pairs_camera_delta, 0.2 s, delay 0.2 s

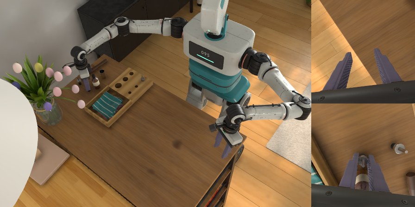R -394 -97 1829, 1 62 78, -35 -73 58, 21. L 291 209 1418, -7 65 75, -43 -70 57, 51. Base. Camera 2344, -9 -60 -80

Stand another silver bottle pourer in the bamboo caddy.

R: position x=-2 y=-10 z=-14 grip=-20
